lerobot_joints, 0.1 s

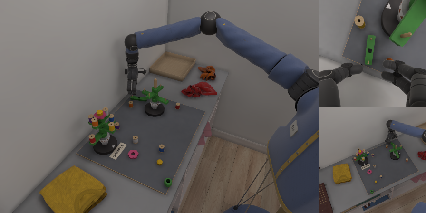R joints 108 38 -130 64 -70 26 19, 935 -517 93, -1 2 -100, -10 100 2, 44, tips 0 -34 158, 15 33 160, -15 33 160. Torso joints 624. Base. Camera 595 651 987, 10 -75 -65, -98 -17 4
{"j1.pos": 107.9, "j2.pos": 38.5, "j3.pos": -130.2, "j4.pos": 63.7, "j5.pos": -69.7, "j6.pos": 25.8, "j7.pos": 19.2, "grip.pos": 29, "thumb_x.pos": 0.0, "thumb_y.pos": -34.1, "thumb_z.pos": 158.1, "index_x.pos": 15.2, "index_y.pos": 32.8, "index_z.pos": 160.1, "middle_x.pos": -15.2, "middle_y.pos": 32.9, "middle_z.pos": 160.0, "t1.pos": 623.6, "forward.pos": 0.0, "left.pos": 0.0, "turn_left.pos": 0.0}

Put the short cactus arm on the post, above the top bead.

{"j1.pos": 105.0, "j2.pos": 38.8, "j3.pos": -128.4, "j4.pos": 61.8, "j5.pos": -69.4, "j6.pos": 24.0, "j7.pos": 21.7, "grip.pos": 29, "thumb_x.pos": 0.0, "thumb_y.pos": -34.0, "thumb_z.pos": 158.1, "index_x.pos": 15.2, "index_y.pos": 32.9, "index_z.pos": 160.0, "middle_x.pos": -15.2, "middle_y.pos": 32.9, "middle_z.pos": 159.9, "t1.pos": 623.5, "forward.pos": 0.0, "left.pos": 0.0, "turn_left.pos": 0.0}
